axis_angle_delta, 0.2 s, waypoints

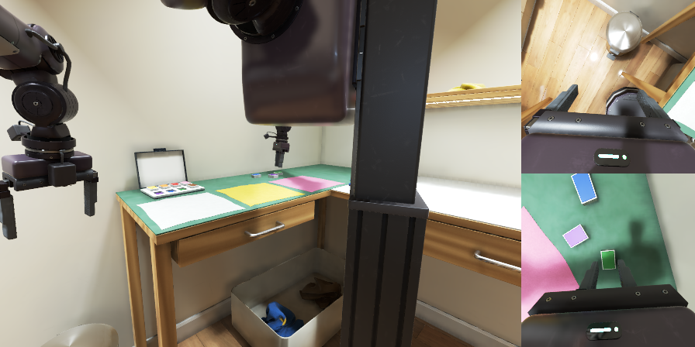R 380 -702 856, 8 9 -99, 71 -70 0, 35. L 434 279 872, 18 0 -98, 0 -100 0, 110. Base. Camera -93 490 1031, 43 -89 -17, -90 -44 0

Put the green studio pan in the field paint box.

right position: -0.1 0.0 -0.9; gripper: 4.6
left position: 0.0 0.0 0.0
base: 0.0 0.0 0.0
